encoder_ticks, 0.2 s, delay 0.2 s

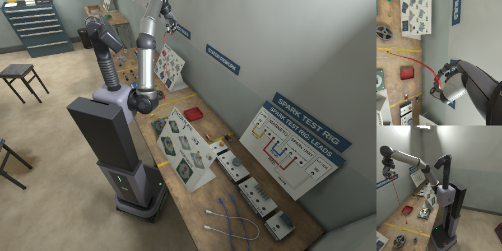R joints 159 -5 4 45 -19 -102 4, 468 -159 590, -40 -26 -88, 91 -24 -35, 2, tips 15 28 90, 18 48 92, 5 37 53, -9 36 47. Torso joints 834. Base. Camera -560 -561 986, 66 18 -73, 29 -96 3
3861,1993,2094,2560,1833,891,2099,2,15,28,90,18,48,92,5,37,53,-9,36,47,834,0,0,2048

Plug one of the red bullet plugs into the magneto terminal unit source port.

3865,1994,2093,2553,1833,881,2098,0,16,34,87,17,41,88,5,38,53,-9,36,47,834,0,0,2048
